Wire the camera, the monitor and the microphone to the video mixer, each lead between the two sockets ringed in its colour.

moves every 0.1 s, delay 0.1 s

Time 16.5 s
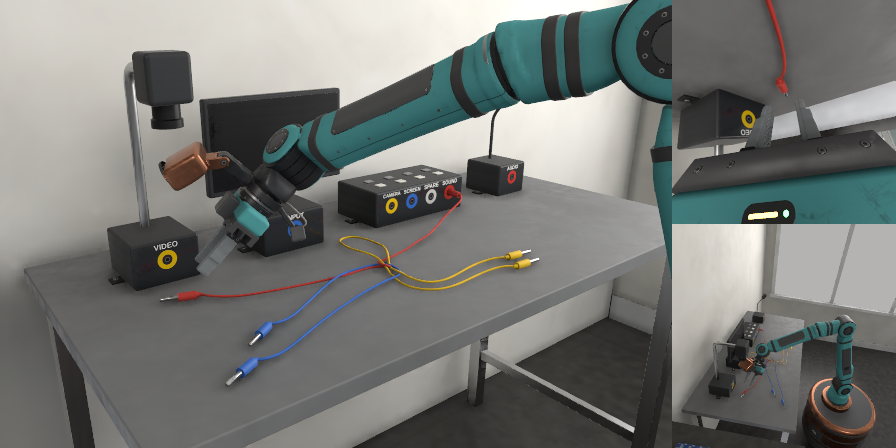C519 R445598475434572480529500404032

hold
hold
hold
R503498501
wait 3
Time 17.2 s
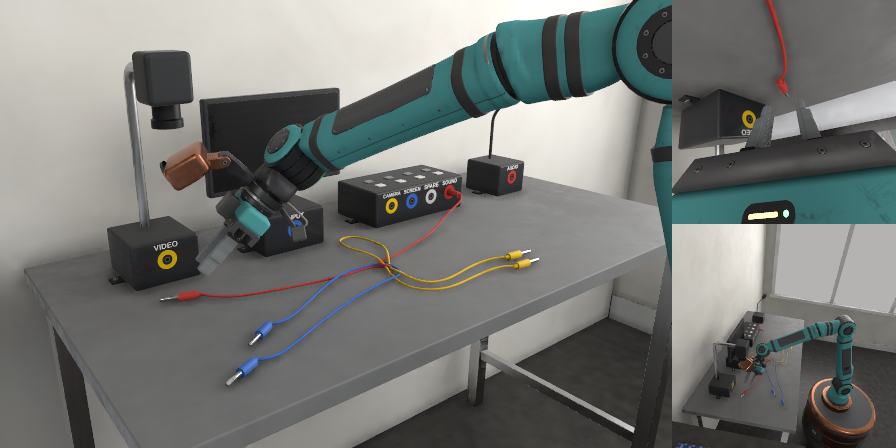C519 R445598475434572480529500404032

R501499500
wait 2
R495499498500498500500
R489501496500496500500
R484508494500495500500
R484516495500495500500
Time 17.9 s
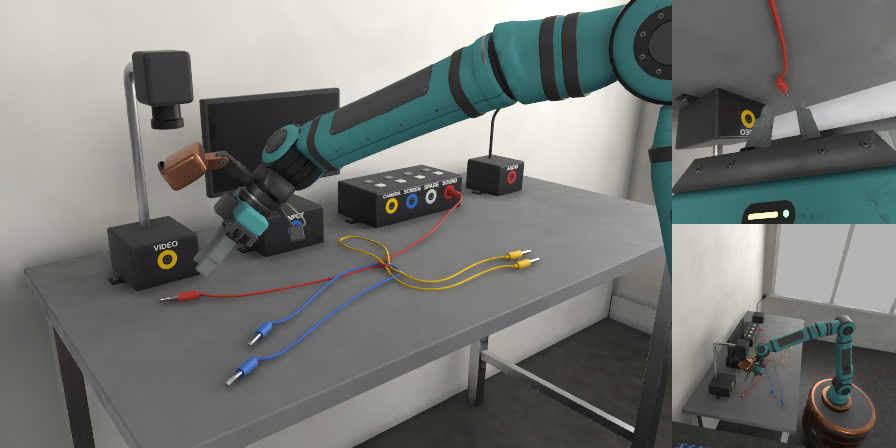C519 R443598474434572478531500405032

R488521496
R494524498
R498522498
R500517499
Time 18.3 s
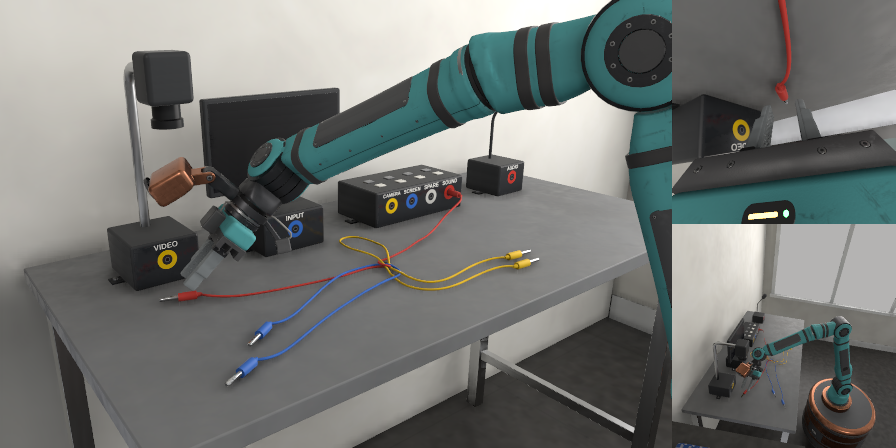C519 R439606473435572476535500406032

R501510499
hold
hold
hold
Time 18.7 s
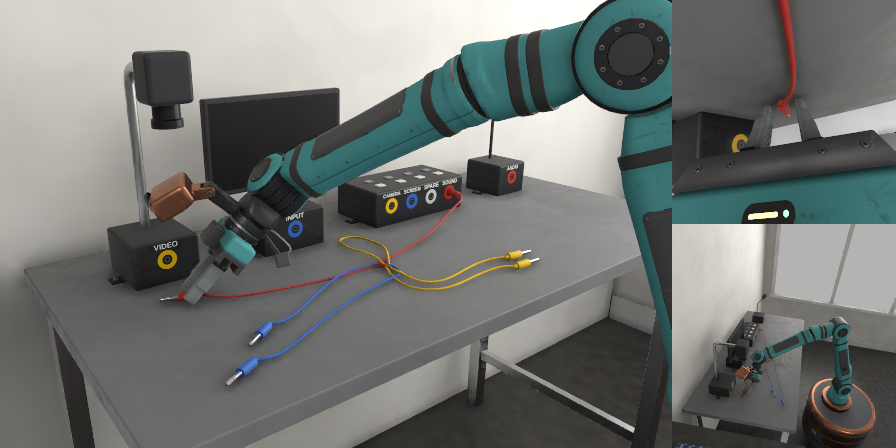C519 R439609473435572476535500406032

R501499500500500500469
hold
hold
hold
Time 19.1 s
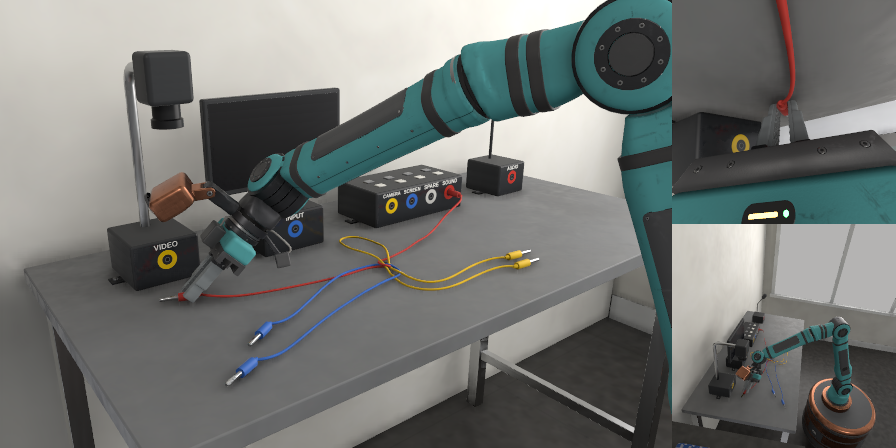C519 R439609473435572476535500406013

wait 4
R502490501
R505481502
R515471507500501501500
R527467513500502501500
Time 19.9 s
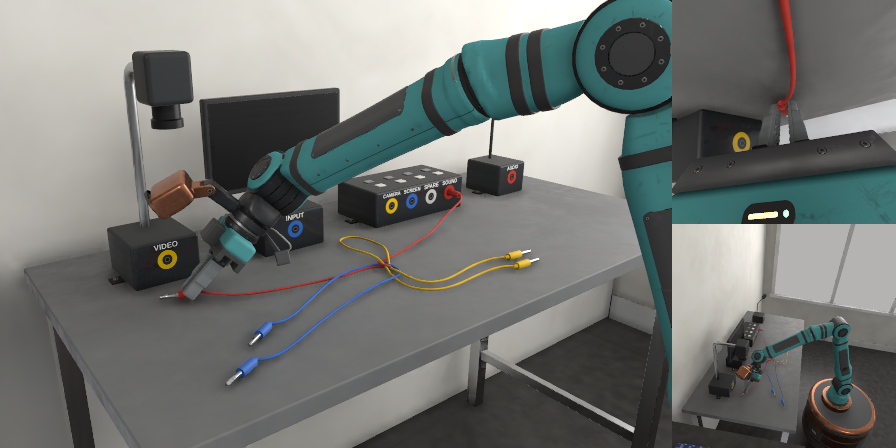C519 R439606474435572476534500406013

R543468523500505500500
R556473532500507500500
R566480538500509500500
R570486542500511500500
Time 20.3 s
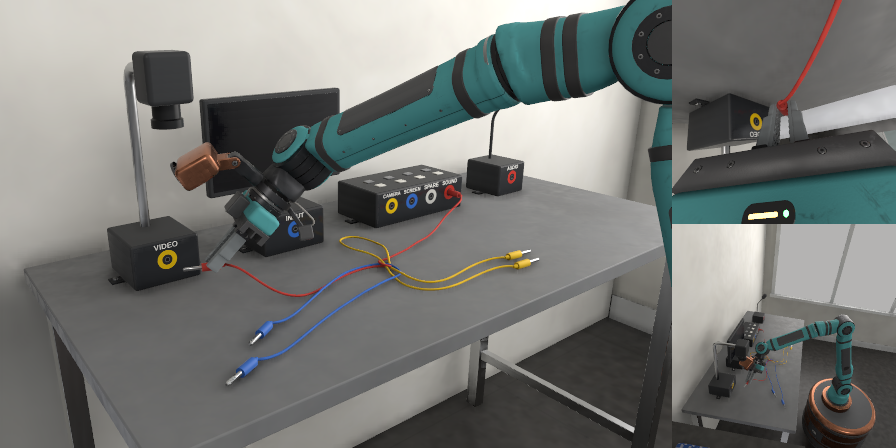C519 R453597482433572480529500404013

R572491545500512499500
R572494546500513499500
R572497547500514499500
R571498548501515499500
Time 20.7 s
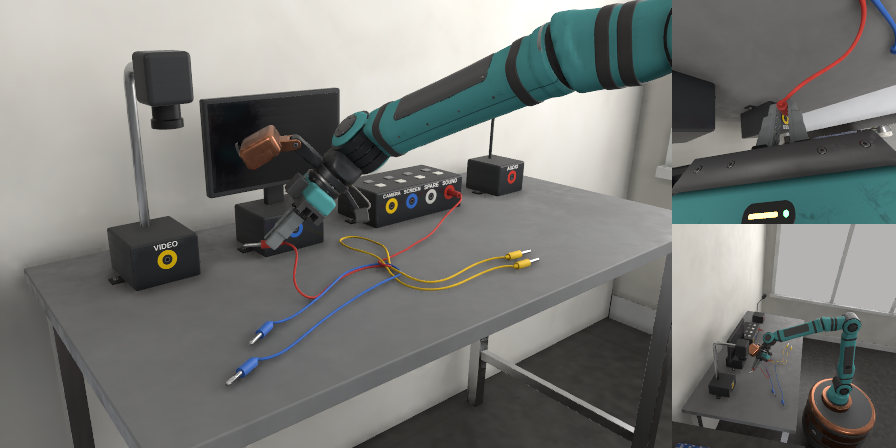C519 R476594497431572488516499401013

R571499549501515499500
R570500549501516499500
R570501549500516500500
R570501549500517500500
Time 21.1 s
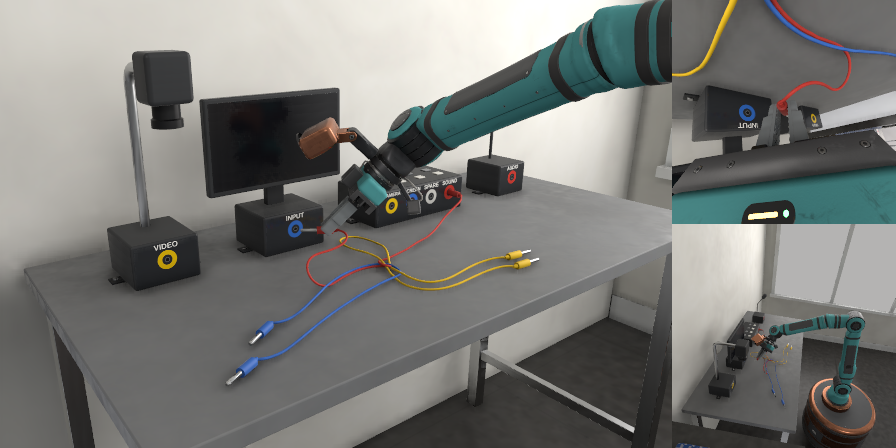C519 R500594513430572501499499400013

R570502550500517499500
R570502550501518499500
R569502551501518499500
R569502551501518499500
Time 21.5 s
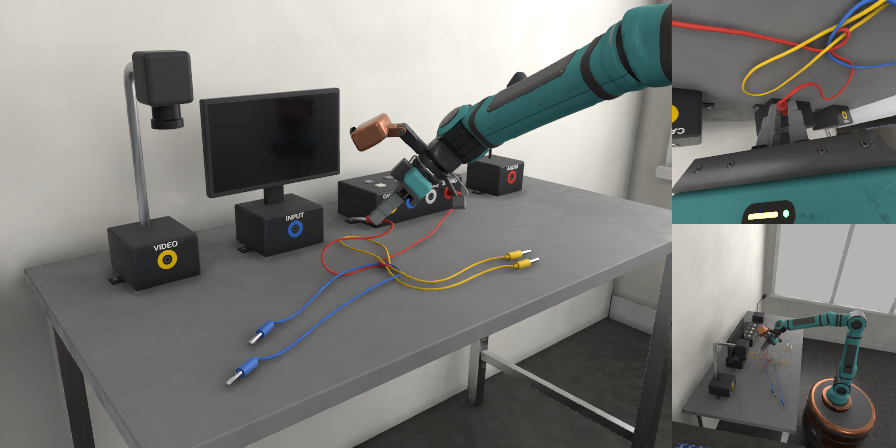C519 R523595530432572514479499402013

R569503551500518499500
R569503551500518499500
R569503552501518499500
R569503552501518499500
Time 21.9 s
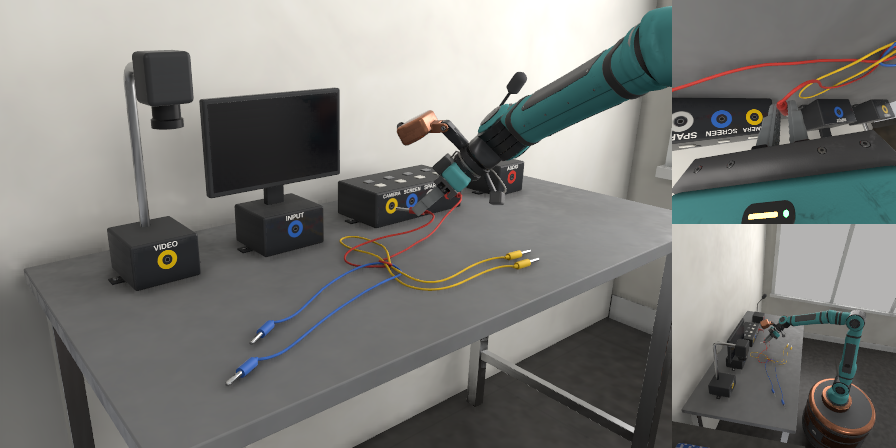C519 R545596547436572527460499408013

R569503552501517499500
R569503552500517499500
R569504553500516499500
R568504554501516499500
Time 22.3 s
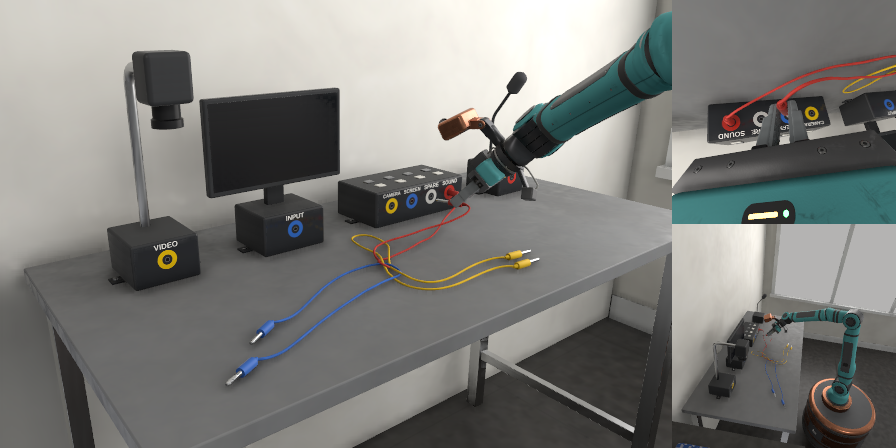C519 R568597564443572539443499418013

R568504554501515500500
R568503554501514500500
R568504555501513499500
R566504555500512499500
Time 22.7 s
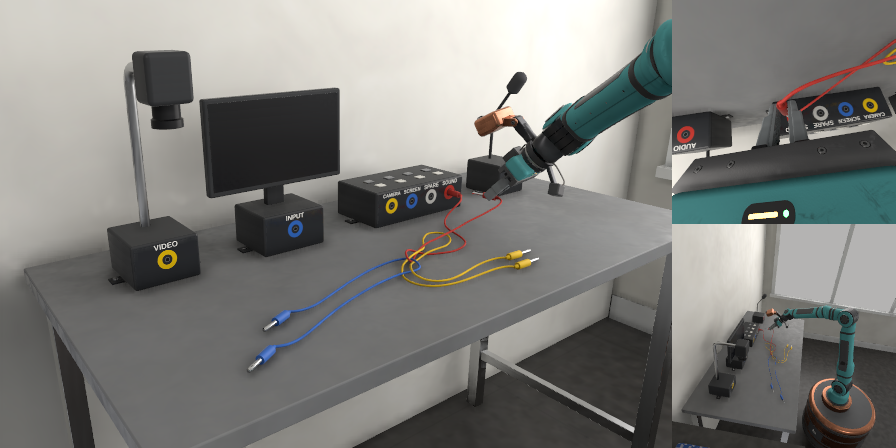C519 R591598583450572548430499428013

R563504554500511499500
R560503552500510500500
R551502546501507500500
R542501540501505499500
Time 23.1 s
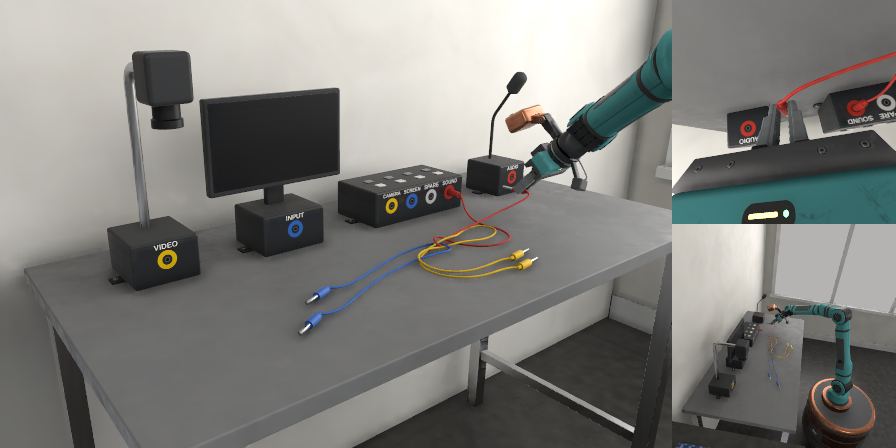C519 R611600601456573553422499437013

R529501530
R519500522
R510499513
hold
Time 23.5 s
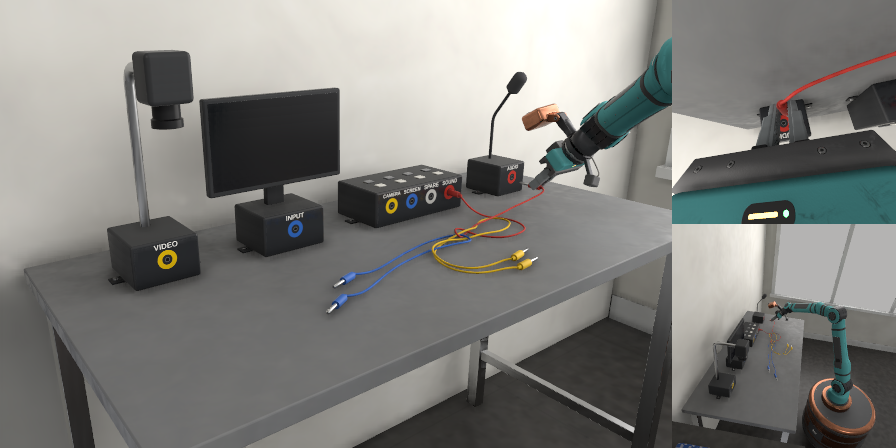C519 R621601611458573555420500440013

R501498501
hold
hold
hold
hold
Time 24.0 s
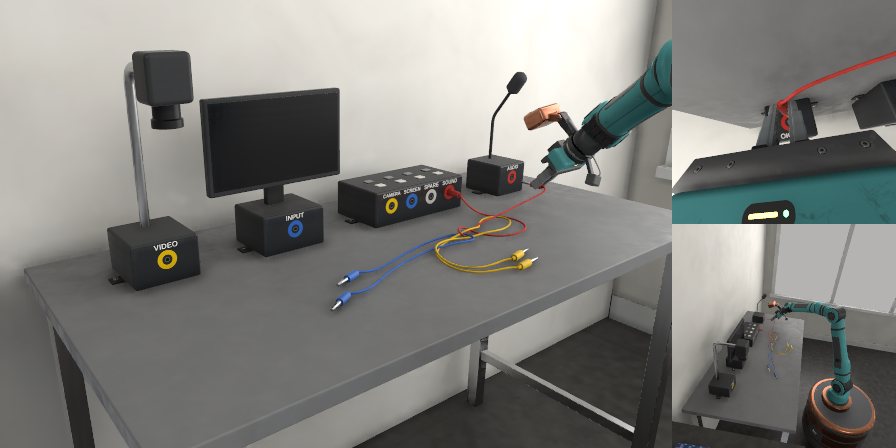C519 R622601612459573555420500440013

hold
R498498498
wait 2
R500498498
hold
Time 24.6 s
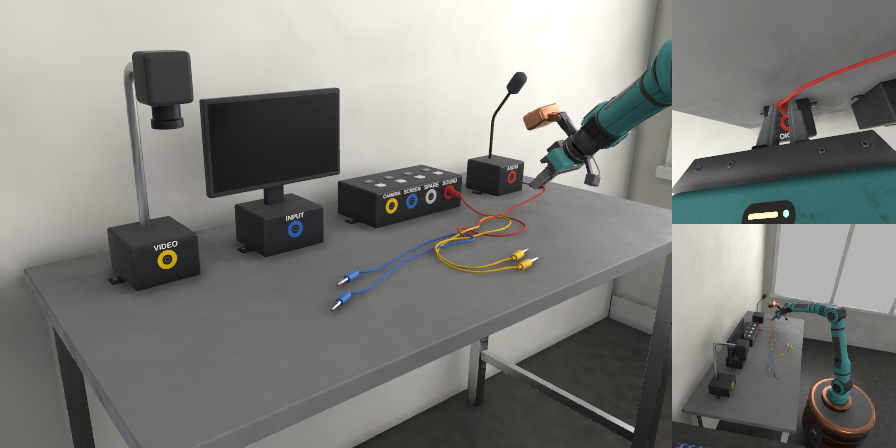C519 R621601612459573555420500440013

hold
R497495505
R495493512
R493494515
R493496513
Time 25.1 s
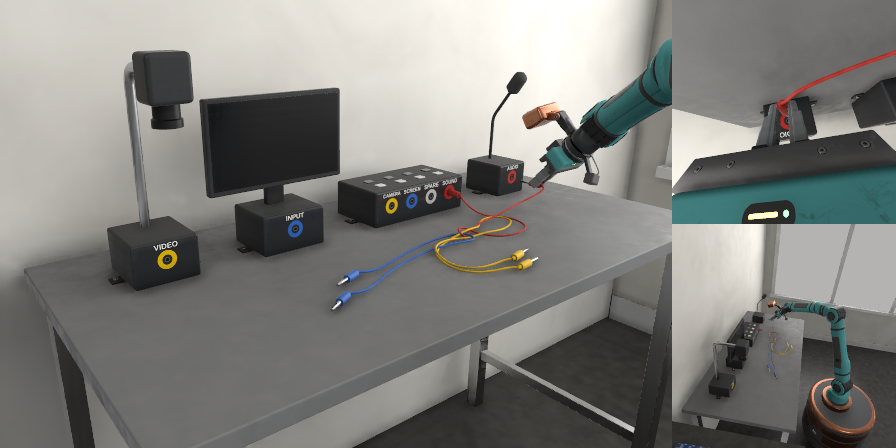C519 R620600614459573555420500440013

R494497509
R494498507
R495498506
R495498506
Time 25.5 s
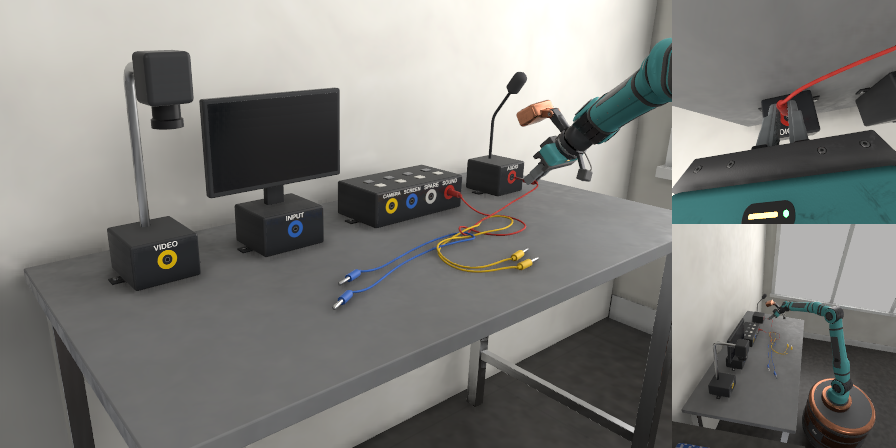C519 R618600618459573555420500440013

R494498507
R492498509
R490498511
R490498512
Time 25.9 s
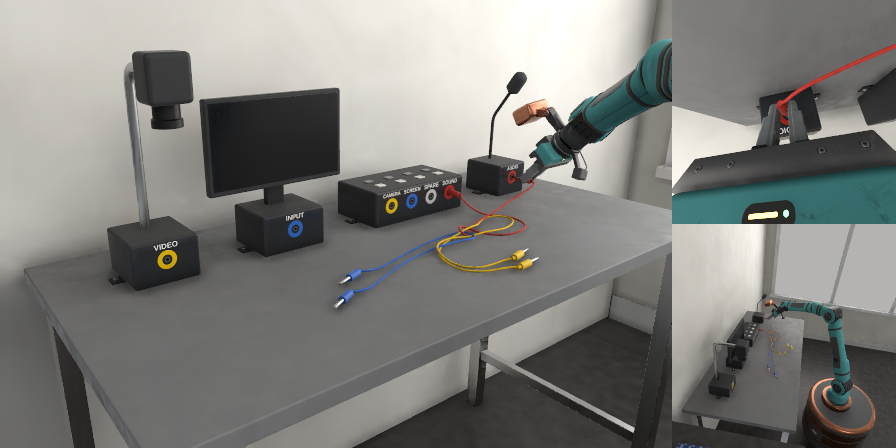C519 R616600621459573555420500440013

R491498511
R492498509
R493498509
R492498510
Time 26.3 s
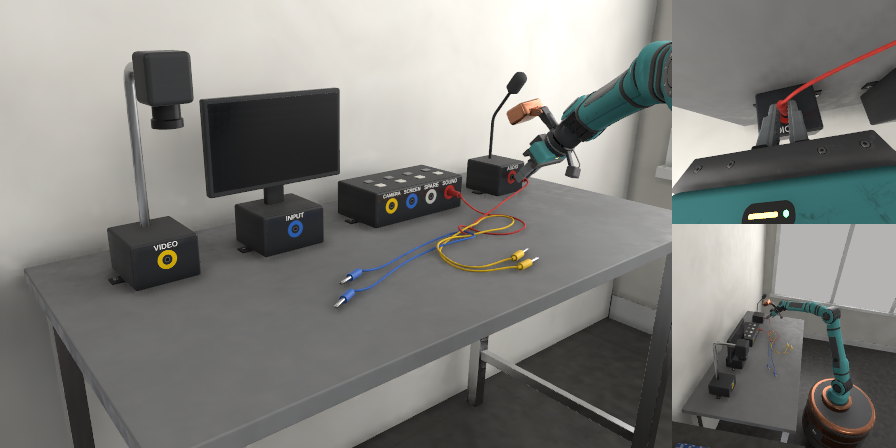C519 R614600623459573554420500439013

hold
hold
hold
R500498500
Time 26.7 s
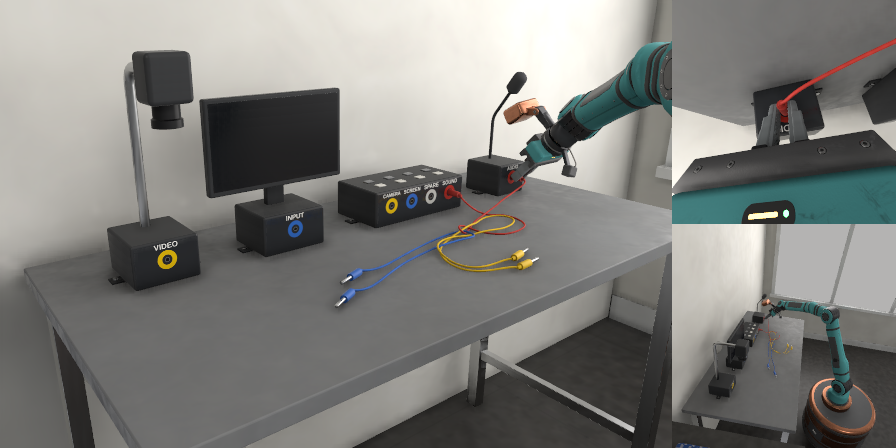C519 R613600625459573554420500440013

R502498496
hold
R502498496
hold
hold
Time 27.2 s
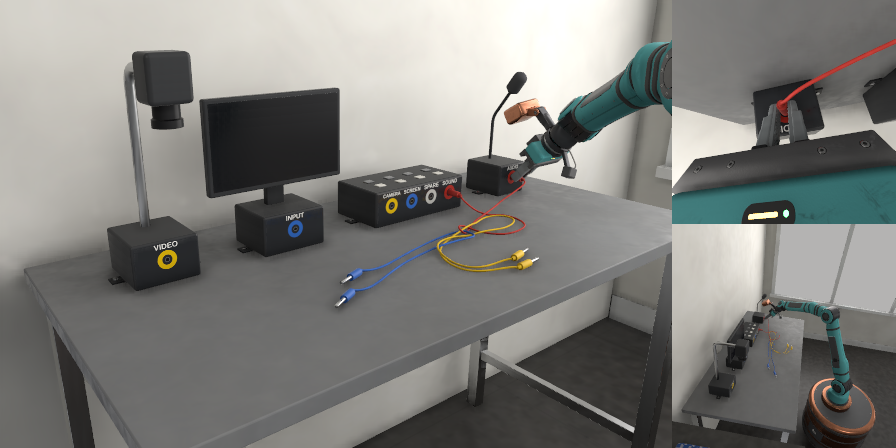C519 R613600625459572555420500440013

R501498497500500500519
hold
R501497498
R500498499
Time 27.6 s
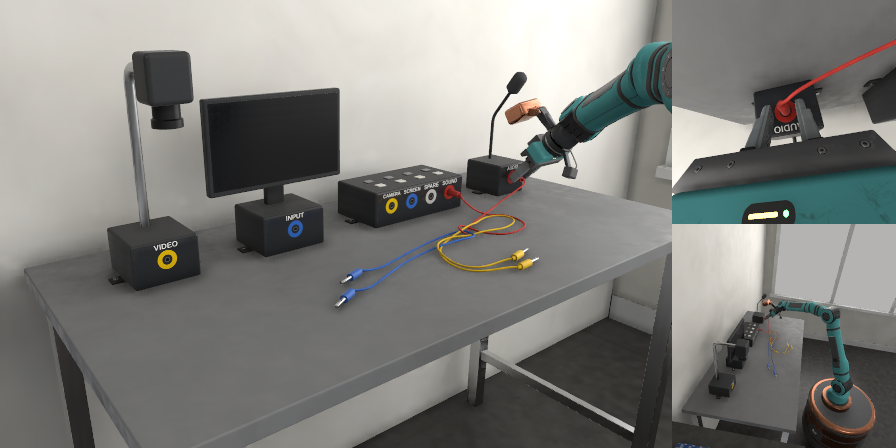C519 R613600624459572555420500440032

hold
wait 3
R504496492
R507492484500499500500
R509486471500497500500
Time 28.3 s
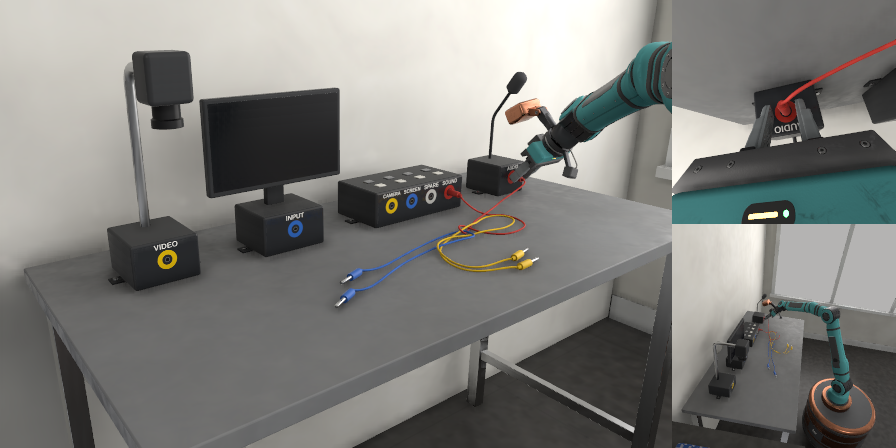C519 R614600624459572555420500440032

R505480460500494500500
R494476449499489500500
R480473441499485499500
R466474437499481499500
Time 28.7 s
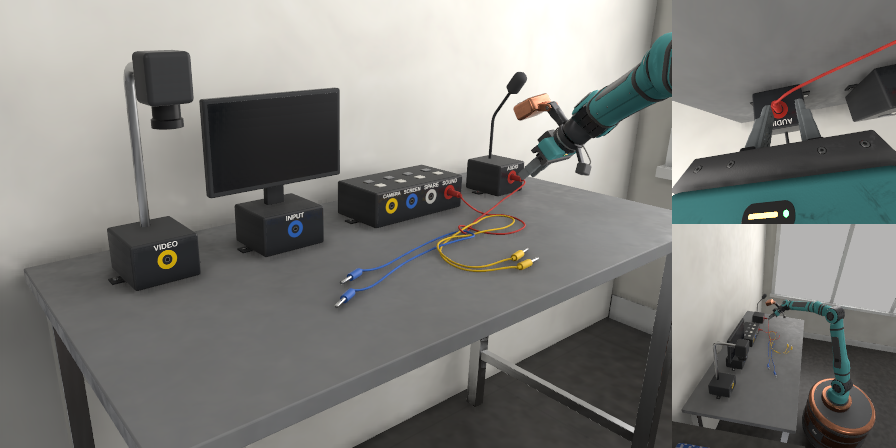C519 R615593610454572552425500434032

R456476437499479499500
R450480438498476499500
R447483440498474498500
R446485441498473498500
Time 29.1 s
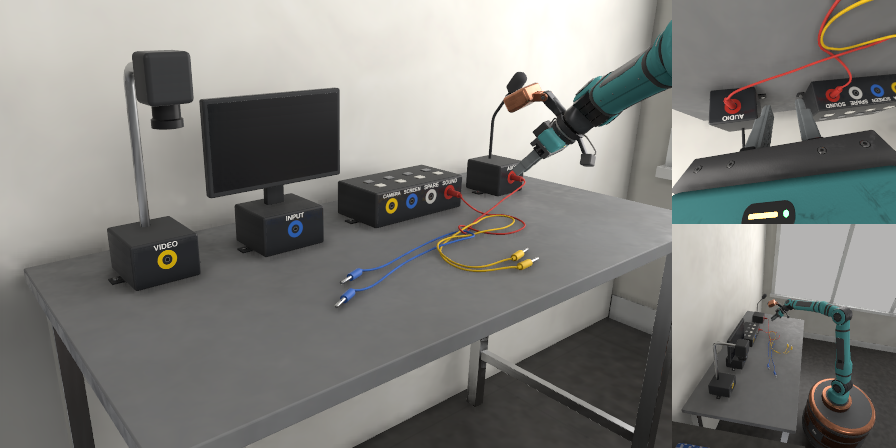C519 R601586590445574539443501418032

R444488442498472498500
R445490443499471499500
R444492444499471499500
R444494445499470499500
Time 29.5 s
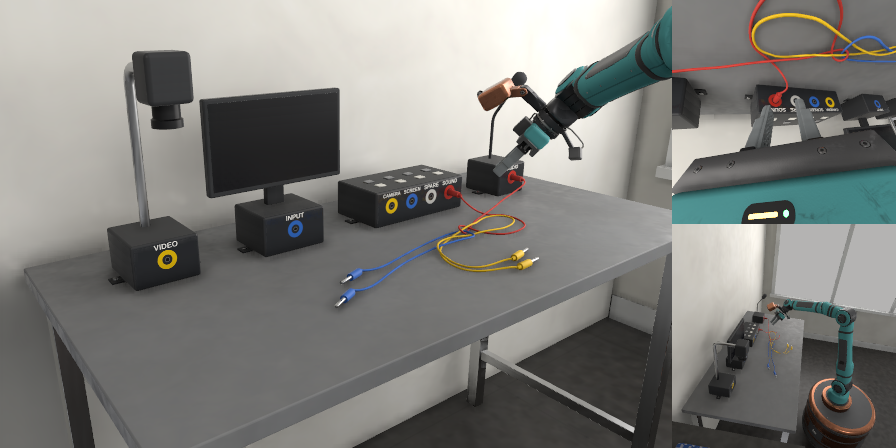C519 R583583571437576519472501404032

R445495445499470498500
R445496446499470498500
R445498446499470498500
R445500446499470498500
